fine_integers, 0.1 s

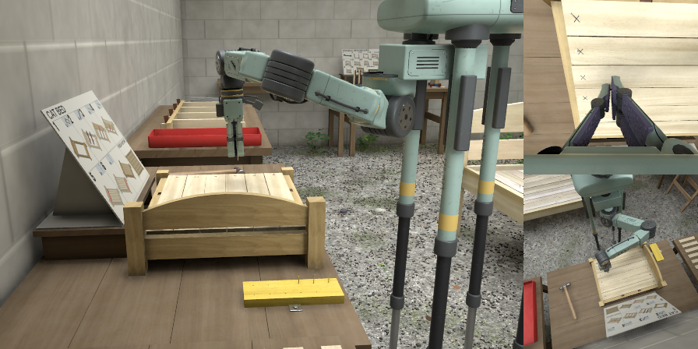R 614 -140 180, -4 4 -100, 0 100 4, 2. Base. Camera 645 1261 489, -7 -96 -26, -100 8 -1
61391,-14024,17975,67,-30987,-595,160,0,0,0

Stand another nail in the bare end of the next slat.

61972,-18592,17275,65,-31048,-523,1,3,3,0
